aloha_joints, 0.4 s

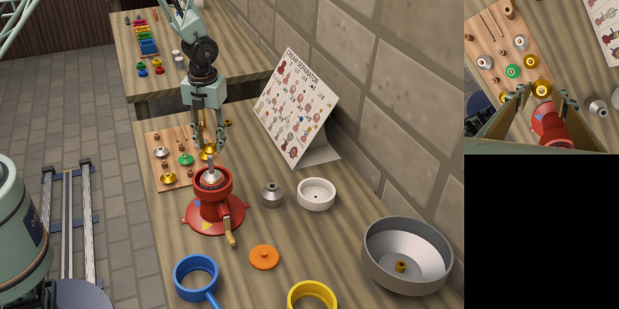R joints -11 42 117 0 20 -44, 699 129 130, 1 0 -100, 82 -58 1, 56. Torso joints 161. Camera 487 -977 974, 20 76 -62, 96 -28 -4
[-0.190, 0.733, 2.045, 0.000, 0.351, -0.767, 0.32, 0.161]

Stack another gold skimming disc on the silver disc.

[-0.122, 0.595, 2.053, 0.000, 0.493, -0.833, 0.30, 0.161]
